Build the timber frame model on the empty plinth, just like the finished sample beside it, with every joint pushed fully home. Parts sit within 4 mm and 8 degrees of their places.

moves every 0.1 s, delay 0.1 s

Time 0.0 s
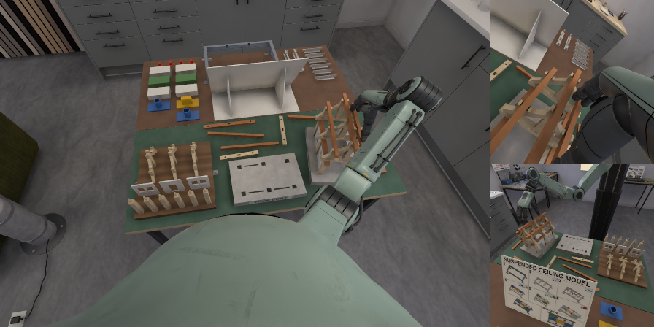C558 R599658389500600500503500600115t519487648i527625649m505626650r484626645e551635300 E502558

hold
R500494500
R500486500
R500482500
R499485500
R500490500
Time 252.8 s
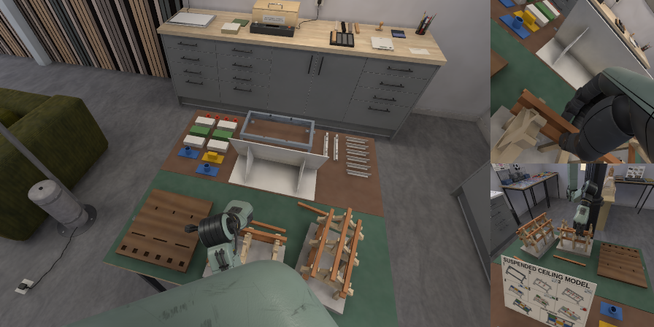C550 R495694341513599497528499596020t519536649i531574650m508575650r487551570e512669238 E572550

R500498501r500499506
R500490500r500499505
R502482501i499500500r500500503
R512476507499501500500
R523476513499502500500
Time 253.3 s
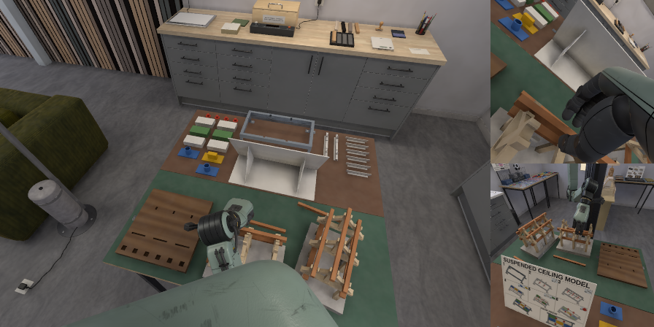C550 R496689342513599497528500596022t519536649i531577650m508577650r487548579e511669242 E572550

R534492519500502500500
R541511523500503501500
R543521524500503501500
R543524524501503500500
R542525523501504500500
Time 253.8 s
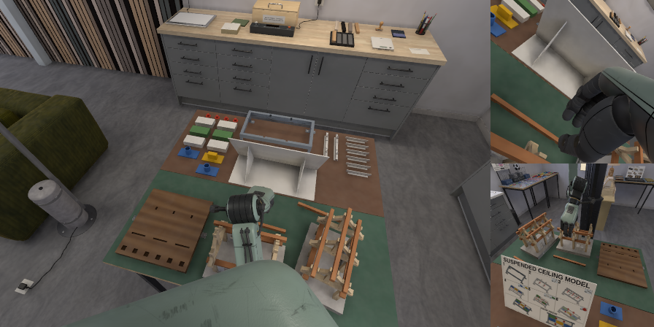C550 R518692354511599495533501594022t519536649i530576650m508577650r487549579e512668249 E572550

R542525523501504500500
R542525523501503500500
R542526523501503500500
R542525524501503500500
R542525523501503500500
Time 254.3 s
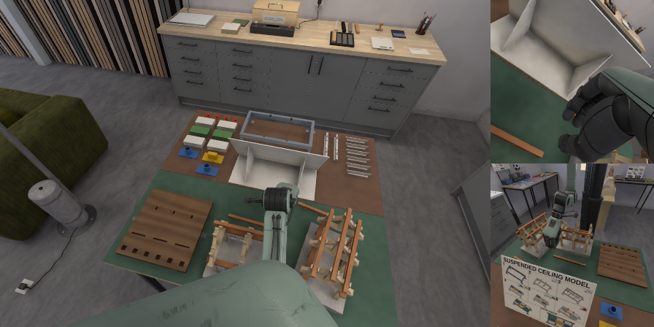C550 R540704366509599494538502592022t519536649i530576650m508577650r487549579e517667258 E572550

R542525523501504500500
R541525523501504500500
R541525523501503500500
R541525523501503499500
R536522520501503499500
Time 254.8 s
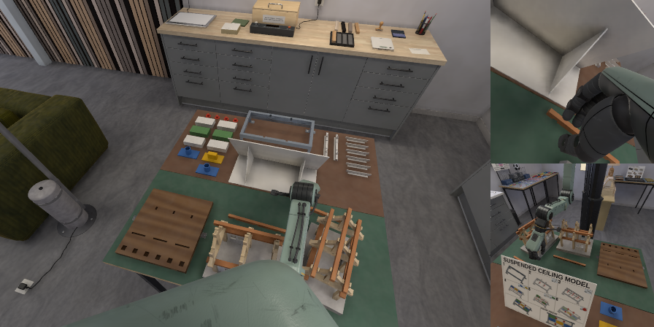C550 R565719381507599493545503589022t519536649i530576650m508577650r487549579e526661273 E572550

R530518517501502500500
R521512512
R512507507502501499500
R505504503
hold
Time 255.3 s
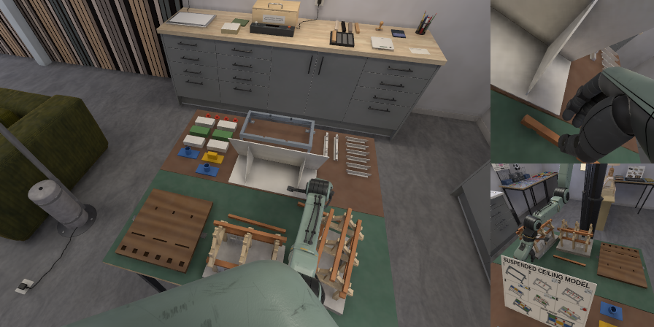C550 R575726387507600494547502588022t519536649i530576650m508577650r487549579e531657281 E572550

R500500500500500500500
hold
R500502500
R499508500
R499514499
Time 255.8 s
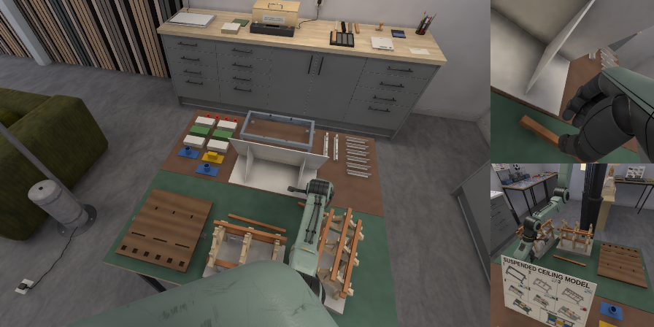C550 R575726387507600494547502588022t519536649i530576650m508577650r487549579e531656281 E572550

R499519499
R500521499
R500518499
R500513500
R500509500
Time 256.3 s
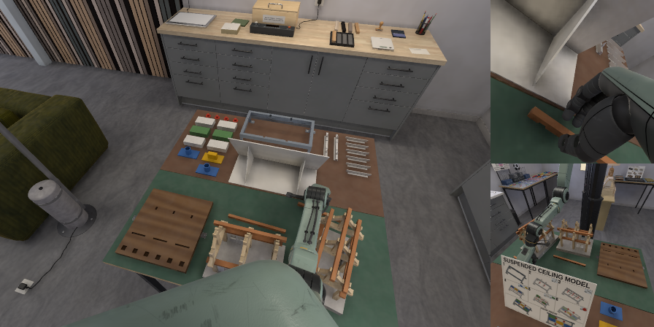C550 R575737386507600494547502588022t519536649i530576650m508577650r487549579e532655283 E572550

R500507499
hold
R500501500
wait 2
Rt500502500i500498500m500498500
Rt500505500i500495500m500494500
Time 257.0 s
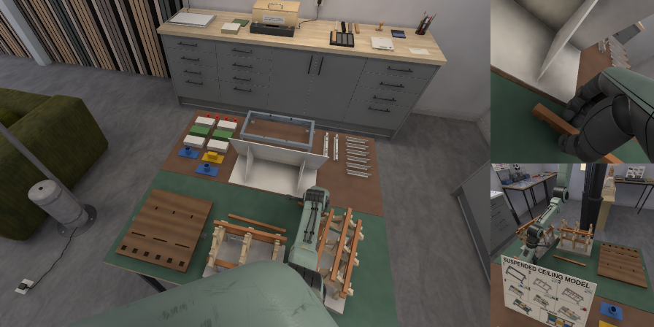C550 R575739386507600494547502588021t519536649i530576650m508576650r487549579e532655284 E572550

Ri500494500
Rt500504500i500494500m500494500
Rt500504500i500494500m500494500
Rt500502500i500494500m500499500
Ri500498499m500498499
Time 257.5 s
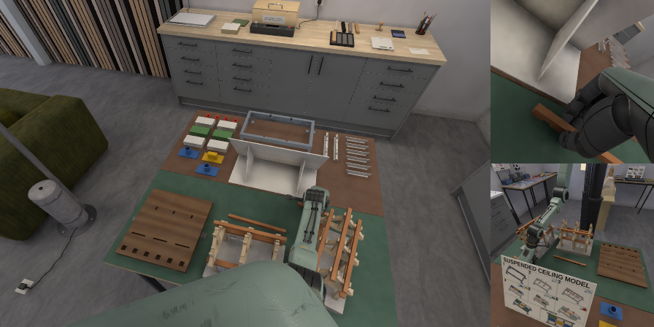C550 R575739386507600494547502588009t519540649i531568651m509569651r487549579e532655284 E572550

Rt501506498i500497498m499496498
Rt501511497i499496498m499494498r500500497
Rt501513496i499494498m499494497r500500496
R500499500
R500493500i499494498m500494497r500500497
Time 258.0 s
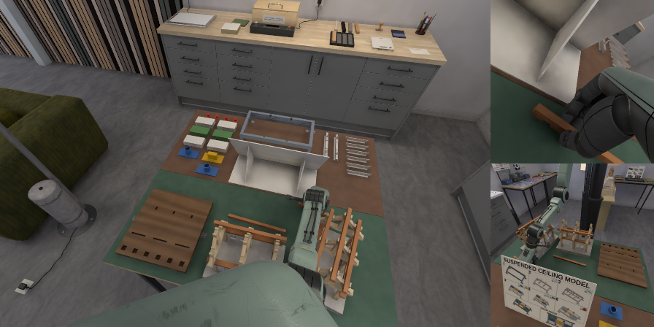C550 R575739386507600494547502588008t519542649i531568650m508568650r487549576e532655284 E572550

R500485500r500500497
R500474500r500500497
R500465500r500501497
R500455501
R500450500r500501497
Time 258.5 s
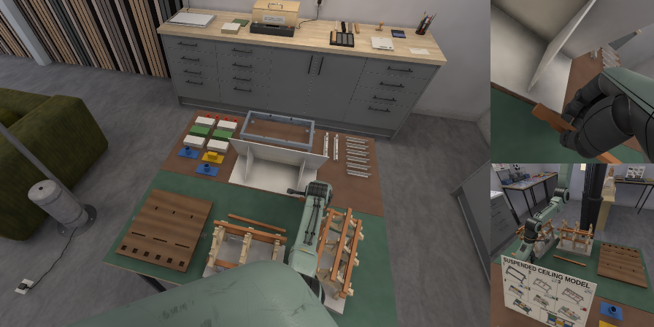C550 R575723386507600495547501588007t519542649i531568650m508568650r487549571e531657280 E572550

R500448500
R501448501r500501498
R501448501
R500447500r499502499
R499448497
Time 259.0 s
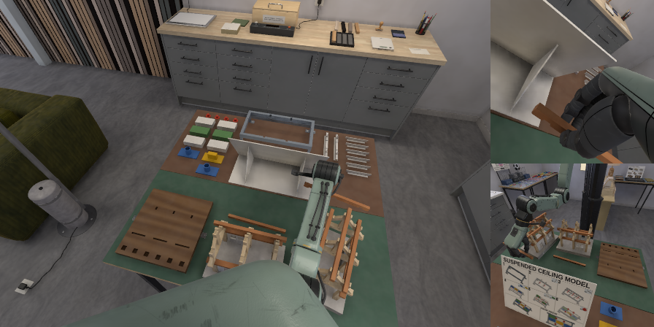C550 R575691386507600495547501588007t519542649i531568650m508568650r486552568e531656282 E572550

R497450493499499500500
R493456481500498500500
R488465469500497500500
R484479459500497500500
R482491454500497501500
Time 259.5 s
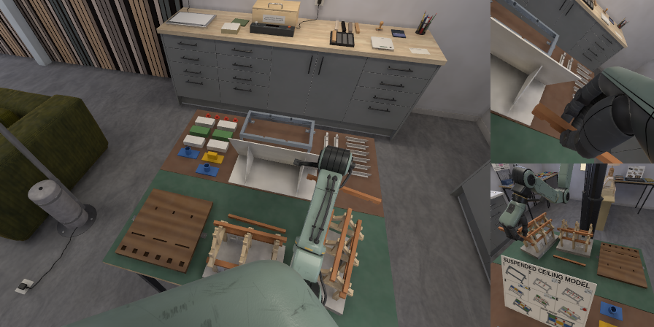C550 R570674373508600497543500590007t519542649i531568650m508568650r486552568e529659276 E572550

R482497452499497501500
R482499453499497500500
R484501459499497500500
R487501466499497500500
R491500476
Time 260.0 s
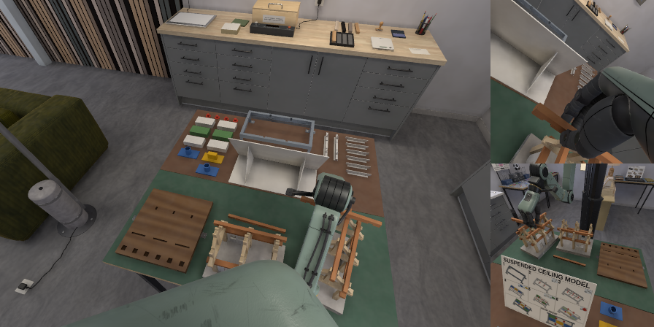C550 R561673348509600498538499593007t519542649i531568650m508568650r486552568e523667257 E572550

R495500485500499501500
R498500493
hold
R500500501499500500500
hold
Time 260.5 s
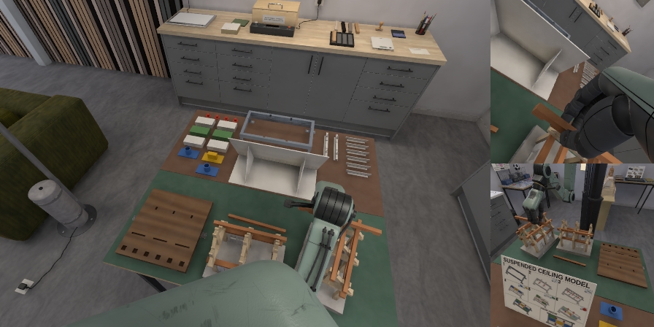C550 R560673345508600498537499593007t519542649i531568650m508568650r486552568e521667254 E572550

hold
B495500500
B486500500
B476500500
B467500500
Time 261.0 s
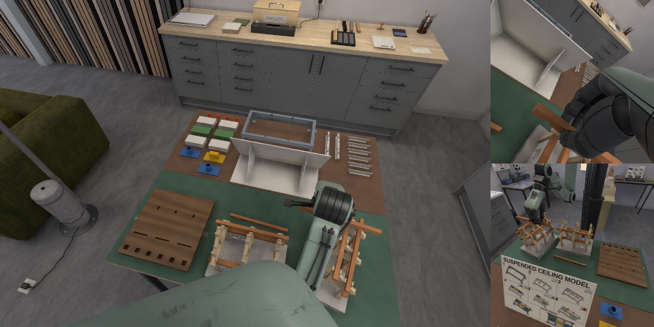C550 R559673345508600497537500593007t519542649i531568650m508568650r486552568e520667254 E572550

B459500500
B452500500
B447500500
B444500500
B442500500
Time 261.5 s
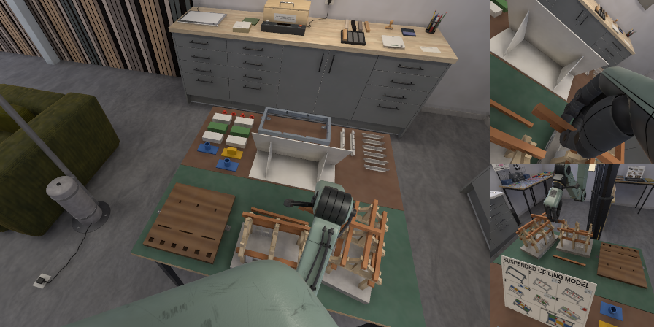C550 R559673345508600497537500593007t519542649i531568650m508568650r486552568e521667254 E572550

B442500500
B443500500
B446500500
B451500500
B457500500
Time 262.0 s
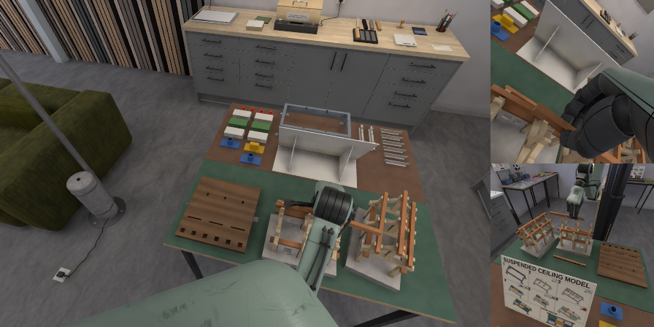C550 R560673346508600497537499593007t519542649i531568650m508568650r486552568e522667254 E572550

B465500500
B474500500
B483500500
Rt502512497i498493498 B492500500
hold
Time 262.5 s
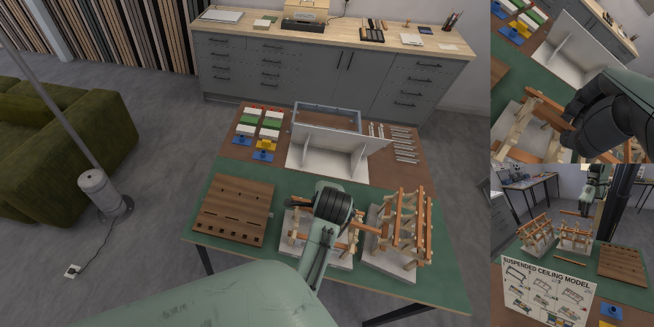C550 R560673346508600498537499593007t519542649i530568650m508568650r486552568e522667254 E572550

hold
hold
hold
hold
E493499
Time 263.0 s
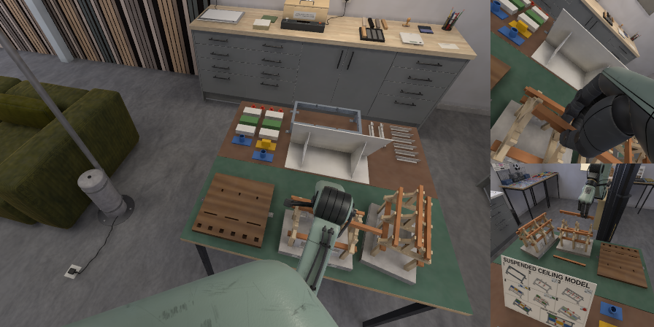C550 R560673346508600497537499593007t520542649i530568650m508568650r486552568e522667254 E572550

E471497
E440495
E413493
E404492
E416493
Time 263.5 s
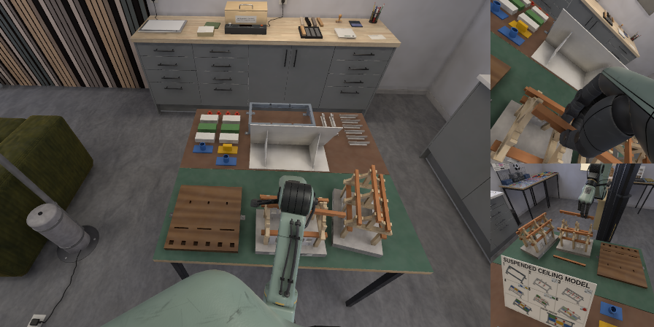C548 R520673358508600500506499600007t520542649i530568650m508568650r486552568e513668259 E553548

E446496
hold
hold
hold
hold
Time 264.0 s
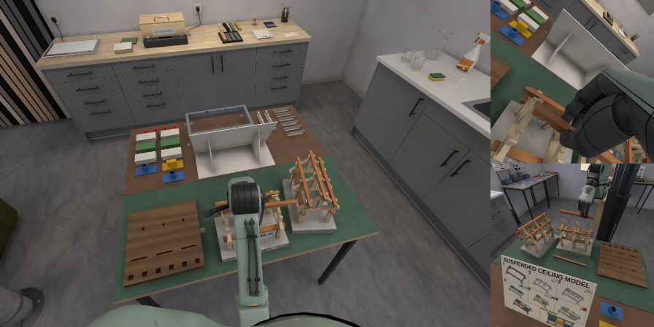C547 R496674359508600502487499599007t520542649i530568650m508568650r486552568e508668260 E542547

hold
hold
R496508495501497500500
R492517491502494500500
R492524489502493500500
R493527490501494500500
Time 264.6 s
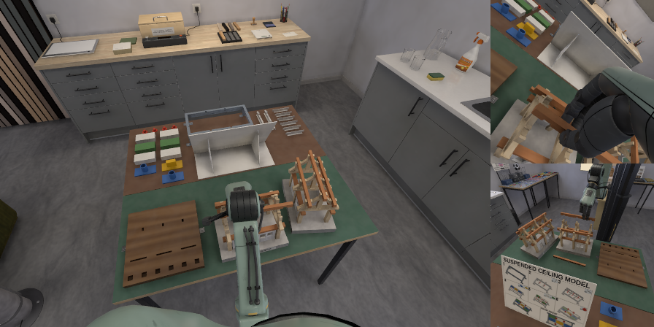C547 R493682355508600504479497598007t520542649i530568650m508568650r486552568e508669253 E542547

R496523495501497500500
R499515499
R500507500
hold
hold
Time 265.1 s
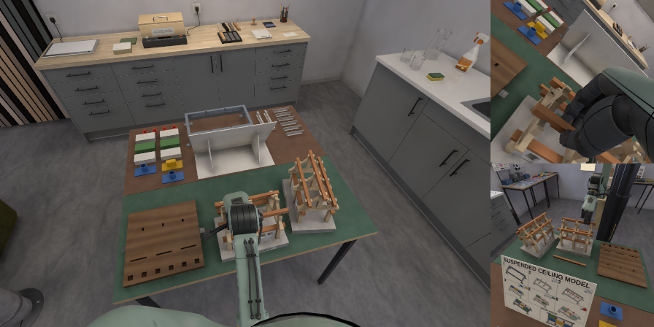C548 R493688354508600505477497597007t520542649i530568650m508568650r486552568e509670247 E542547

hold
Rt501513496m499495498
R500501500499499500500
R500503499498499499500
R500504499498500499500
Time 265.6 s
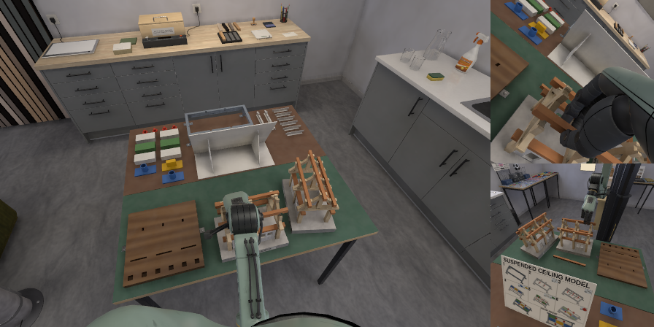C547 R493688354508600504476498597007t519542649i530568650m508569650r486552568e509670248 E542547

R500504500498500499500
R500504500498500499500
R500504501
R500505502
R500504501
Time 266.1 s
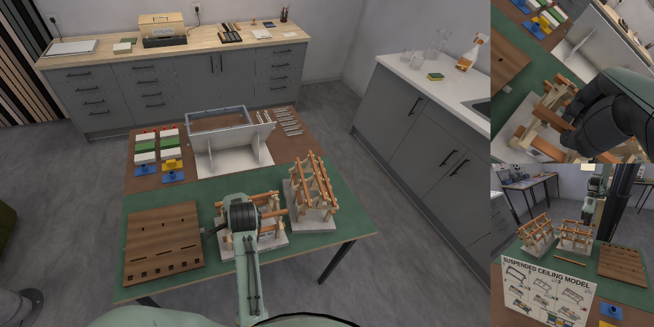C547 R493691355509600501476501597007t519542649i530568650m508569650r486552568e509670249 E542547

R500505500
R500508500
R500508500
R500506500
R500504500
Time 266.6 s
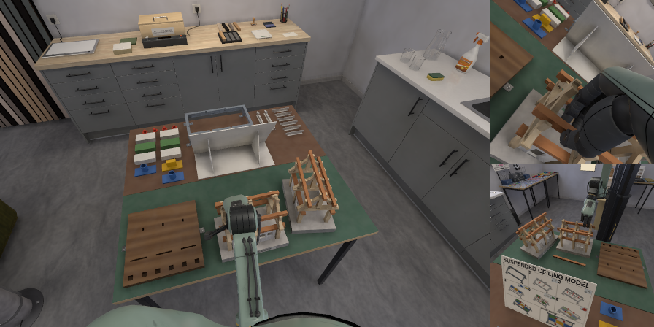C547 R492694355509600501476501597007t519542649i530568650m508569650r486552568e509670247 E542547

hold
hold
Rt501506498i500497499m500497499
Rt500499500i500499500m500499500
Ri500501500m500501500
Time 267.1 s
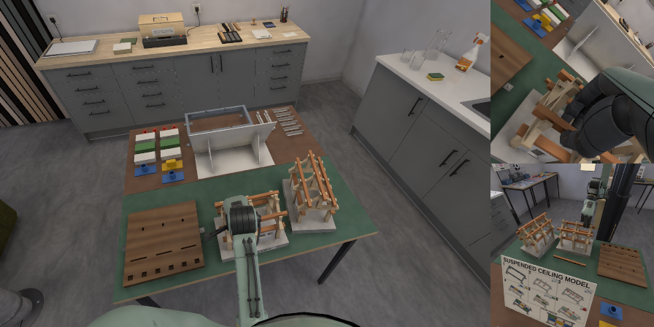C547 R492694355509600501476501597009t519540649i530568651m508569651r486552568e509670247 E542547

hold
Rt500500499i500501500m500502500
Rt500499500i500502500
Rt500495500i499506500m500505500r500500501
Rt500494500i500509499m500506499r500498505
Rt501497500i500506499r500499506
Ri501502500m500502500r500499506
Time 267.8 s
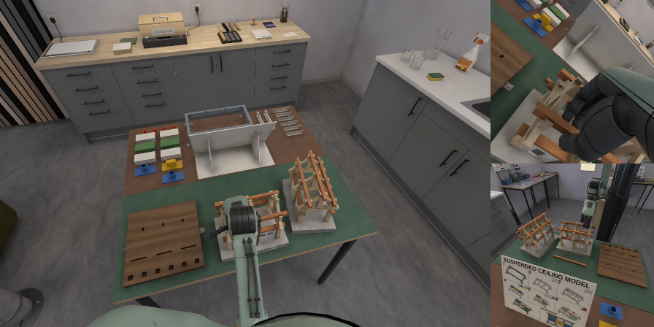C547 R492695355510600501476501597023t519535649i530577650m508576650r486551572e509670247 E542547

R500495500r501499506
R500486500t500501500r501498505
R499474504
R498464510499500500500r500499502
R495467523498500501500
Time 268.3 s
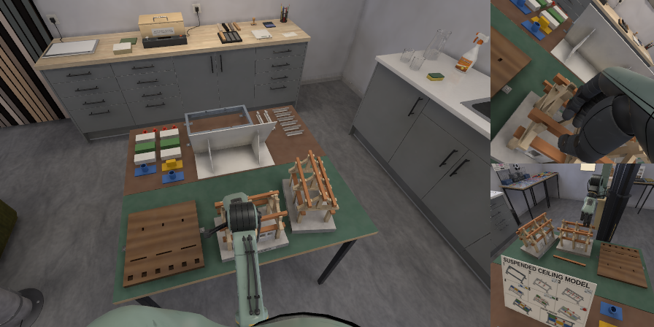C547 R492686356509600501476501597022t520536649i531577650m508577650r487549579e508669254 E542547

R492482539498501502500
R490499549497502502500
R489510551497502502500
R489516550498501502500
R488518549499501502500
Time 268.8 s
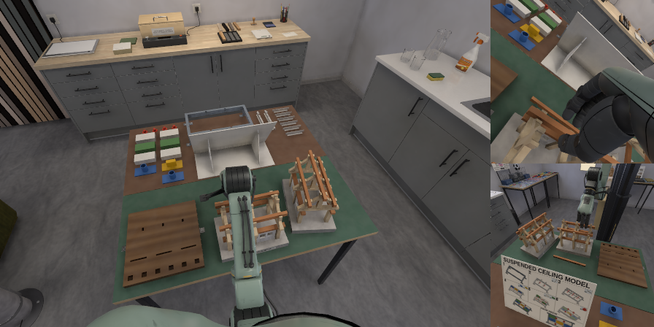C548 R487683378506600496479506598022t520536649i531577650m508577650r487548580e505662279 E542547

R489519547499502502500
R490521544499502502500
R491526540500501502500
R493534533500501502500
R495541525
